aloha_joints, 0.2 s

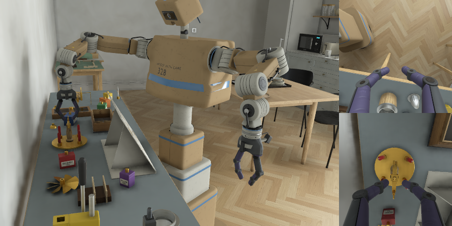R joints 102 39 -118 75 -71 14 -25, 454 -372 140, 0 1 -100, -89 46 1, 29, tips 0 -23 146, 0 22 146. L joints 114 63 -132 68 -74 17 -11, 368 582 156, 0 0 -100, 26 97 0, 27, tips 0 22 146, 0 -21 146. Torso joints 531. Base. Camera 1186 983 653, -70 -64 -31, -68 73 3
[1.983, 1.102, -2.298, 1.192, -1.286, 0.297, -0.193, 0.21, 0.000, 0.022, 0.146, 0.000, -0.021, 0.146, 1.784, 0.673, -2.064, 1.318, -1.241, 0.253, -0.442, 0.23, 0.000, -0.023, 0.146, 0.000, 0.022, 0.146, 0.531, 0.000, 0.000, 0.000]

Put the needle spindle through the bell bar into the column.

[1.982, 1.102, -2.298, 1.192, -1.286, 0.297, -0.193, 0.21, 0.000, 0.022, 0.146, 0.000, -0.021, 0.146, 1.833, 0.695, -2.086, 1.384, -1.250, 0.263, -0.618, 0.26, 0.000, -0.026, 0.146, 0.000, 0.025, 0.146, 0.531, 0.000, 0.000, 0.000]
